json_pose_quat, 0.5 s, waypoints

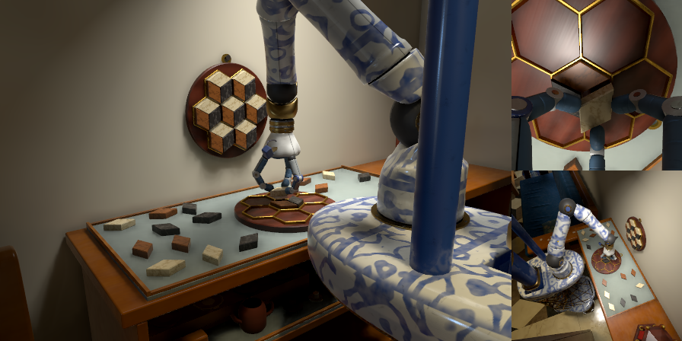R 442 0 58, 0 3 -100, 100 1 0, 37, tips 0 -28 133, 22 13 132, -22 13 133. Base. Camera -343 622 374, 79 -55 -25, -58 -82 -3
{"arm": {"position": [0.442, 0.000, 0.058], "rotation": [0.010, -0.703, -0.711, -0.008], "gripper": 0.037, "thumb": [0.000, -0.028, 0.133], "index": [0.022, 0.013, 0.132], "middle": [-0.022, 0.013, 0.133]}, "base": [0.000, 0.000, 0.000]}

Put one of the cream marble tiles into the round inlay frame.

{"arm": {"position": [0.442, 0.000, 0.045], "rotation": [0.017, -0.700, -0.713, -0.015], "gripper": 0.022, "thumb": [0.000, -0.024, 0.131], "index": [0.019, 0.011, 0.130], "middle": [-0.019, 0.011, 0.130]}}
